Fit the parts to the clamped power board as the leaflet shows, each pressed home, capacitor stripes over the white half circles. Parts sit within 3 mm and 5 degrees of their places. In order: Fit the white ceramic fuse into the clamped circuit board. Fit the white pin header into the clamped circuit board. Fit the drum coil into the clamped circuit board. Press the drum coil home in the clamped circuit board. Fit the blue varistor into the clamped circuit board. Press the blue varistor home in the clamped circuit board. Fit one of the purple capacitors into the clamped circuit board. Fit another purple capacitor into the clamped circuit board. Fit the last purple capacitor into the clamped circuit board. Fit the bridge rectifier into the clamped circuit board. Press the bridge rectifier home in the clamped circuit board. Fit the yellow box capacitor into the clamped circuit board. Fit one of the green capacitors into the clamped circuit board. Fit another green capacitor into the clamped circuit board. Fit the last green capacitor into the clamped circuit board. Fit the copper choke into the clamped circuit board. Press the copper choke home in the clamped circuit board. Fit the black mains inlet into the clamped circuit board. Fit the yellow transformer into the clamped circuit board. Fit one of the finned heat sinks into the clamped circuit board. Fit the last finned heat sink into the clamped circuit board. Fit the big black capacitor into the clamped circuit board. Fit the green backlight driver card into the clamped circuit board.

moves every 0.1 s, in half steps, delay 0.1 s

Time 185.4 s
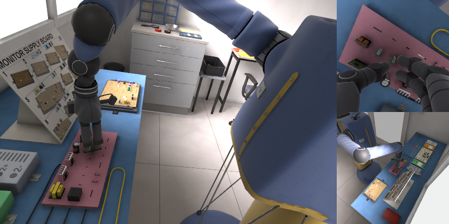C532 R457620377501600500550499413012t500483676i515517679m485516678e482494474

R502510498
hold
hold
Rt500503501i500495500m500496500
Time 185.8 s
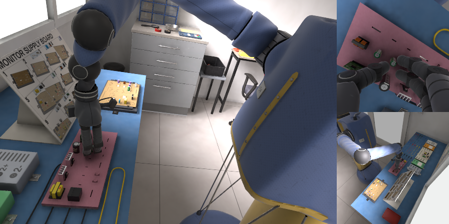C532 R457622377501600500550499413012t500483676i515517679m485516678e481496474

Rt500504501i500494500m500495500
Rt500505500i500494499m500495500
Ri500498500m500495500
Rt500501499i500499499m500495500
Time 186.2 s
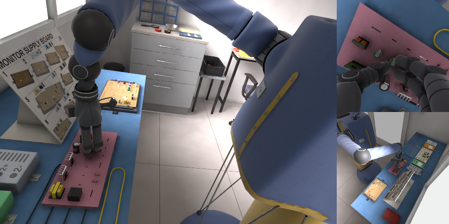C532 R457622377501600500550499413005t500485677i515514679m485512678e481496474

Rt500505498i500495498m500497499
Rt500513494i500488495m500493496
Rt500520491i500483493m500488494
Rt500520490i500481492m500488494
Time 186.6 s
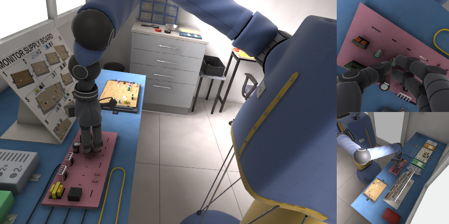C532 R457622377501600500550499413001t500487676i515514679m485507677e481496474

Rt500518491i500480491
Ri500479491
R502494498
R502492498i500478491
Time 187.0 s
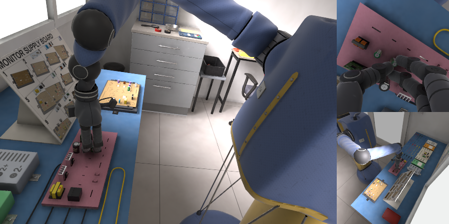C532 R457622377501600500550499413000t500490675i515514679m485501674e481496474

R502486498
R502482498
R502478498
R502476498
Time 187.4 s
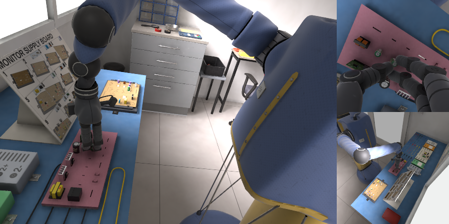C532 R457620377501600500550499413000t500490675i515514679m485501674e482494474

R502484498
hold
hold
hold
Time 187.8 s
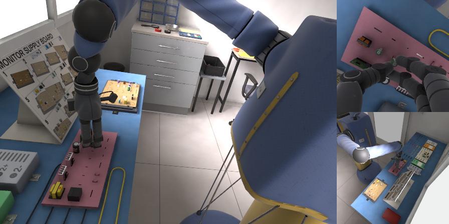C532 R457617376501600500550499413000t500490675i515514679m485501674e482493474

hold
R502476498e506484501
R501454506t500517492i500477490e515470508
R502450534500502500500e522474540
R505464568500502498500e528486571
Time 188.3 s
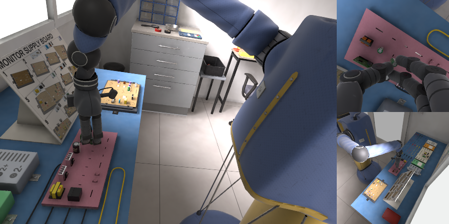C532 R457612377501600500550499413000t500490675i515514679m485501674e484489475

R504478594498502496500e534494591
R503490602498504496500e537502597
R505496604498504496500e538508594
R505496604500504496500e542508594
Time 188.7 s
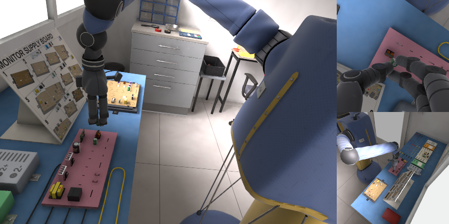C532 R457607396502600498548497412000t500490675i515514679m485501674e491487493

R505498604500504496500e546510590
R505498602500504496500e548512587
R505496604498504496500e551512585
R505498606e555512583
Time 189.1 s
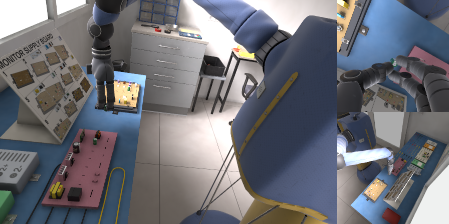C532 R458607418505600496545494411000t500490675i515514679m485501674e502488513

R505498604500504496500t500516493i500477489e555514577
R503498606500504496500e556516574
R503496604498504496500e558516570
R505498604498504496500e557516564
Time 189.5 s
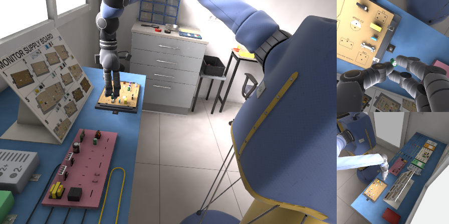C532 R459607442507600494542491410000t500490676i515514679m485501674e514491531

R505498606500504496500e557516560
R503496606500504496500e556516556
R503496604e554516551
R505498604500504498500e551516545
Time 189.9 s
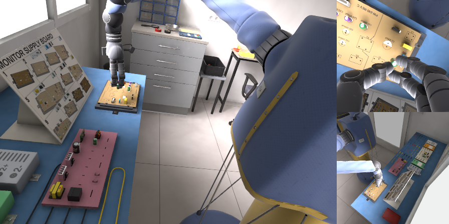C532 R460607465510599491540488409000t500490676i515514679m485501674e528494545

R505504600500504498500e546518539
R506512594500502498500e540520534
R504524572502502498500
R503536548
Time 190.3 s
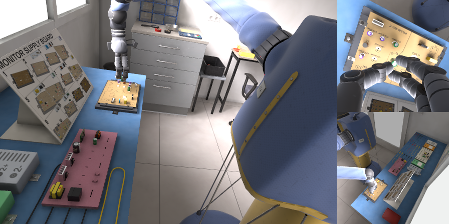C532 R460609487511599489537485408000t500490676i515514679m485501674e539497554

R500538522
R503532506i500476489
R504518498
hold
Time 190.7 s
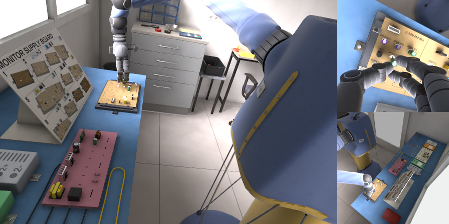C532 R460617494512599489537486408000t500490676i515514679m485501674e540502557

hold
hold
hold
R502500498500500502500
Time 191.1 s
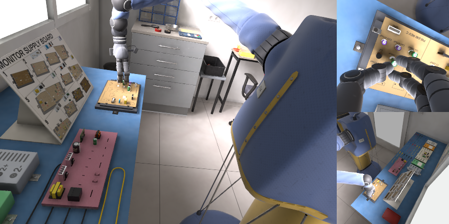C532 R461618494512599490537486408000t500490676i515514679m485501674e540502557

R502502498500502504500
R504502498
R502502498
R502502496
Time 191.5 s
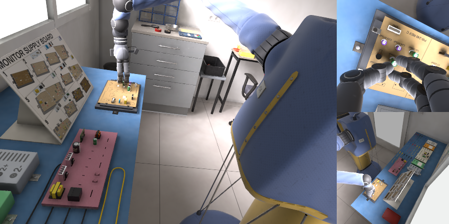C532 R461619494510599490536487408000t500490676i515514679m485501674e541503557

R502502496
R502500498t500515493i500475488
R502502500
hold
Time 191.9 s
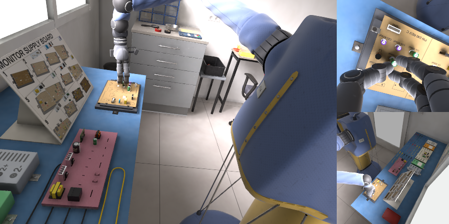C532 R461619493510599490536487408000t500490676i515514679m485501674e540503557

hold
R502498498
R502494498502500502500
R502494498504500502500
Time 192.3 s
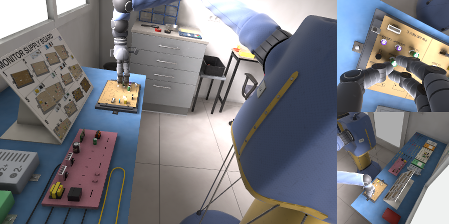C532 R461619494510599490536487408000t500490676i515514679m485501674e540503557

R502494498506500501500
hold
hold
R502500498
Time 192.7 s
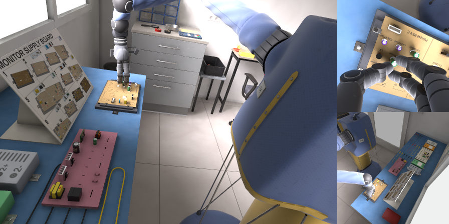C532 R461619494509599493536490407000t500490676i515514679m485501674e540502557

hold
R502502498
hold
R502500498
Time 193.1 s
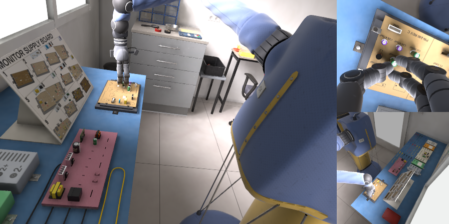C532 R461620494509599493536490407000t500490676i515514679m485501674e539503557

hold
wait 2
R502500498
R502502498498500500500
R502506498e498502498
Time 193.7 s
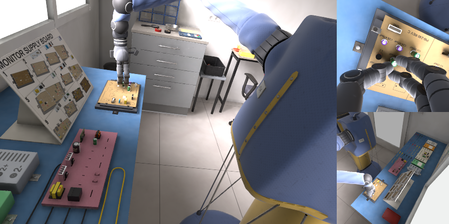C532 R461620494509599493536490407000t500490676i515514679m485501674e539503557

R502510498e496504498
R502512498
R502514500
R502514500
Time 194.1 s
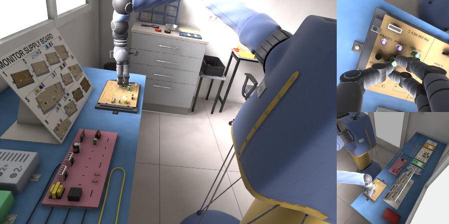C532 R460621493509599492536489407000t500490676i515514679m485501674e539503557

R502512500t500518491i500480492
R502506498
R504500498
R504496498
R504492498
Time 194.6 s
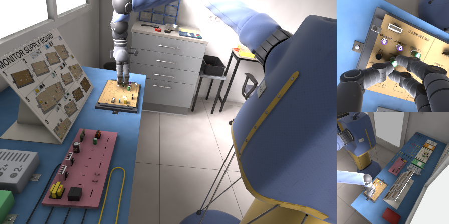C532 R460621494509599492536489407000t500491675i515515679m485501674e539503557

hold
hold
R502494496t500514494i500484494m500495498
R501496494t500505498i500495498m500498499
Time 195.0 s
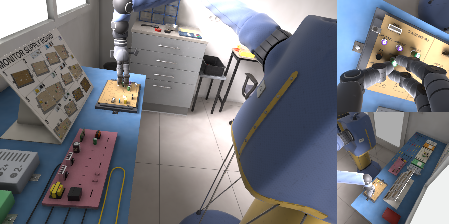C532 R461620494509599492536489407000t500490675i515514679m485501674e540503557

R503496494t500499500i500501500m500501500
R503492494t500500499
R503474494t500500499i500502500m500502500
R503456488t500499499i500503500m500503500
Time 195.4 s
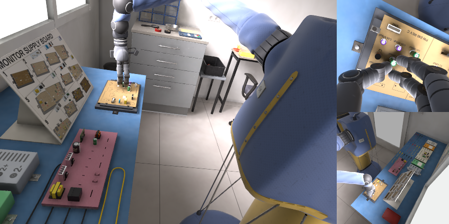C532 R461620493509599492536489407000t500487677i515516679m485502674e540503557

R502450462500498500500t500498499i500504500m500505500e490476485
R499456432t500496500i500502499m500509501e471472471
R496468408502498502500t500496501i500500499m500510503e456476461
R495482396502498502500i500499499m500509503e447482455
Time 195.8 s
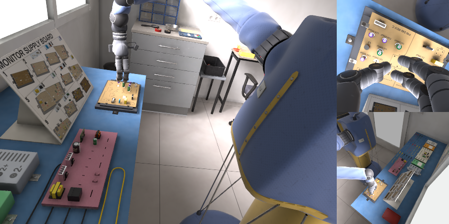C532 R460610483509599492537490408006t500484676i515518679m485508675e538498554

R497492394502498502500i500499500e445488454
R497494394500498502500i500499500e443492452
R500496391500498502500t500499500m500502501e442494450
R498498392500496502500e442494446
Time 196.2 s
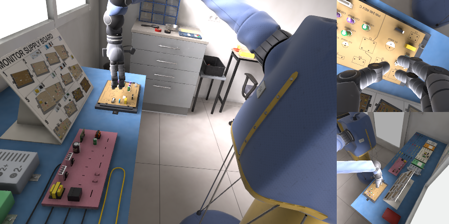C532 R459609461507600494539492408011t500483676i515517678m485515677e526493543

R496498392500496504500e441494438
R496498392500498504500e443494438
R498498392500498504500e443496434
R498498392500496502500e444496430
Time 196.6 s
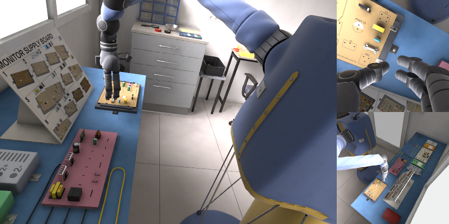C532 R458609438505600496541494409012t500482676i515517678m485516678e512490529

R498496392500496502500e446496425
R499496394502498504500e447498423
R499498394502498504500e449500421
R498498392e453502419
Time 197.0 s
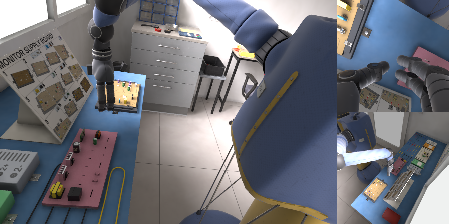C532 R458609415503600498543497410012t500482676i515517678m485516678e500488511

R497500396500498502500e457502418
R497504402500498504500e461502422
R499510416
R499516432500498502500
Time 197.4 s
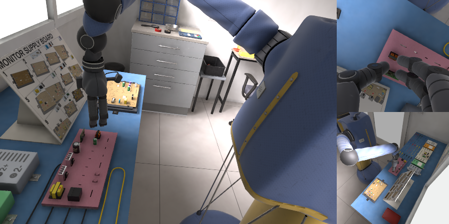C532 R457610393502600499544499410012t500482676i515517678m485516678e490488492

R501524456
R501524476
R501514490
hold
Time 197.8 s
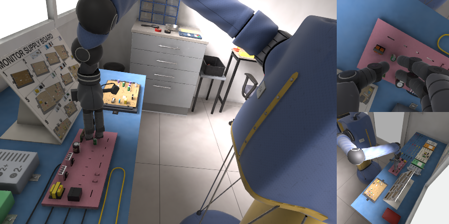C532 R457615385502600500545499411012t500482676i515517678m485516678e485491483

hold
hold
R502504498
R502510498
R502514500
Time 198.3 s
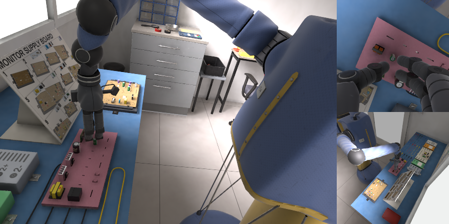C532 R456616385501600499545499411012t500482676i515517678m485516678e485492482

R502516500500498502500
R504518498
R502518498
R502514498
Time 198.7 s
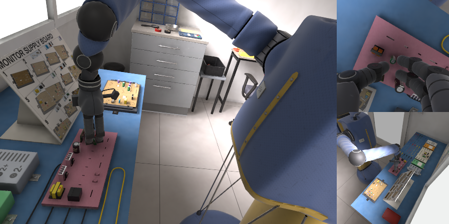C532 R457619385501600499546499411012t500482676i515517678m485516678e484494482

R502510498
hold
hold
Rt500504500i500495500m500496500
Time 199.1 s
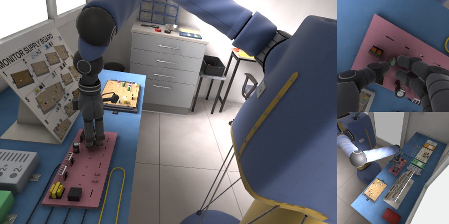C532 R456622385501600499546499411012t500482676i515517678m485516678e483496482

Rm500495500
Rt500504500i500494500
Ri500498500m500495500
Rt500499500i500499499m500495500
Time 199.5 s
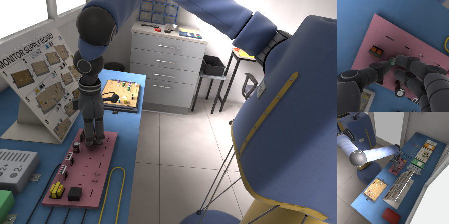C532 R457622385501600499546499411006t500485677i515514679m485512678e483496482

Rt500501500i500498499m500498500
Rt500508497i500492497m500496498
Rt500517493i500486495m500491495
Rt500521489i500482492m500487493
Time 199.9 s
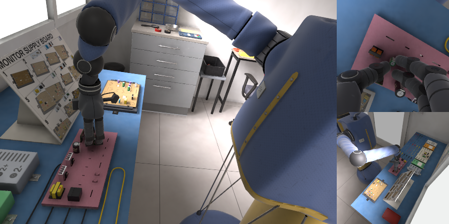C532 R456622385501600499546499411003t500485677i515513678m485508678e483496482

Rt500518491i500481492
Rt500517492i500479491
R502494500
R502492500e502494500
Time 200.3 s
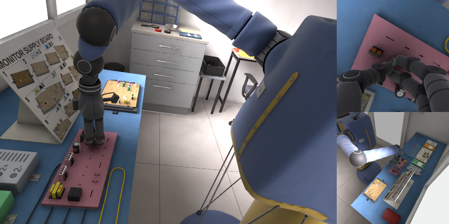C532 R457622385501600499546499411000t500490675i515514679m485501674e483496482

R502486498
R502482498
R502478498
R500476498
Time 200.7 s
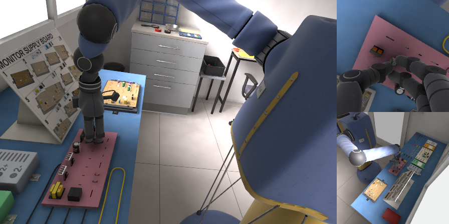C532 R457620385501600499546499411000t500490675i515514679m485501674e484494482

R500482498
hold
hold
R502476498
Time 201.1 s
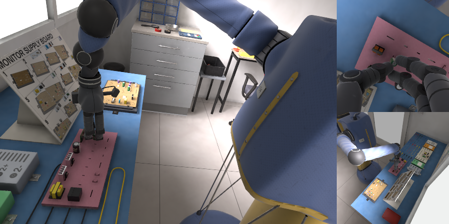C532 R457617385501600499546499411000t500490675i515514679m485501674e485492483

R503456506500502500500
R502452536500502498500e524474538
R500464570500504498500e533482567
R498478595498504498500e540494586
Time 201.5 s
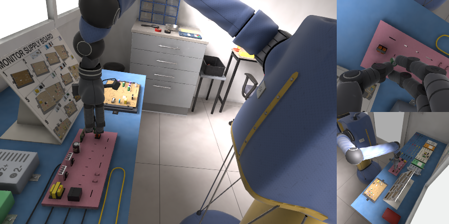C532 R457610388501600499545499411000t500490675i515514679m485501674e488488486

R497490605498504496500e542506592
R496496607498506496500t500516492i500478490e544510592
R497498605500506496500e546510588
R499496607500506496500e547512585
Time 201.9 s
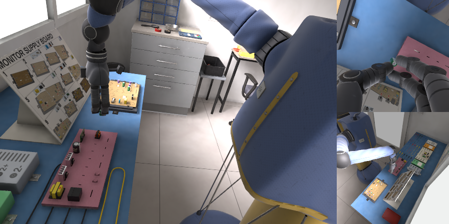C532 R456608410503600497542496409000t500490675i515514679m485501674e497488506

R499498607500506496500e551512583
R498498609500506496500e553514579
R498498609500508496500e554516575
R497496607498508496500e554514569
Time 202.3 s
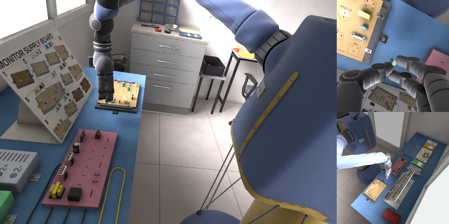C532 R455607434505600495538493408000t500490675i515514679m485501674e509490524

R497496605500506496500
R497498607500506498500
R497498607500506498500e552518555
R498498609500506496500e552514551
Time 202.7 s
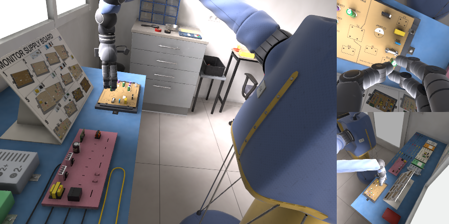C532 R454607457508599492532490406000t500490675i515514679m485501674e521493539

R497498605500506496500e545516543
R499502603500506498500e543516540
R498510597500504498500e538516534
R500524576502504498500t500515493i500477490
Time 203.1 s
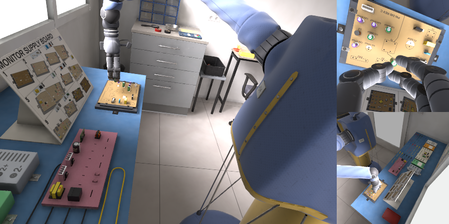C532 R453608481509599490528488405000t500490675i515514679m485501674e532496549

R500536552
R501540524502502500500
R501534506
R502518498
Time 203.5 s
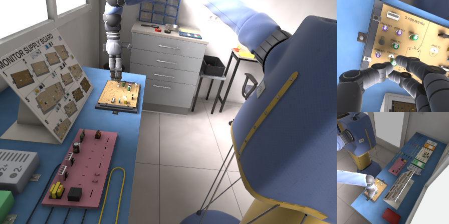C532 R453615493511599490526487404000t500489675i515513679m485501674e535501553

hold
hold
hold
R502498498500500502500
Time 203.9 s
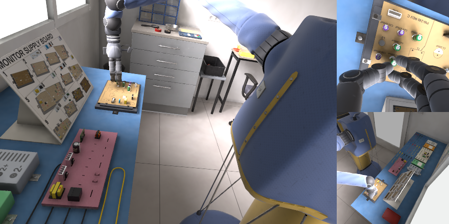C532 R453618493511599490526488404000t500489675i515513679m485501674e535502553

R502500498
R504502498498502502500
R502502496
R502502498
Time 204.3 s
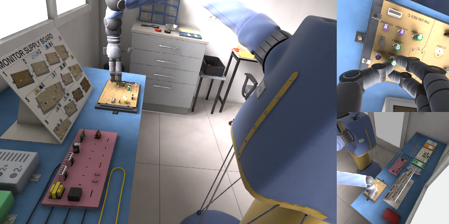C532 R453619493509599489525487404000t500489675i515513679m485501674e536503554

R502502498
hold
R502502498
hold
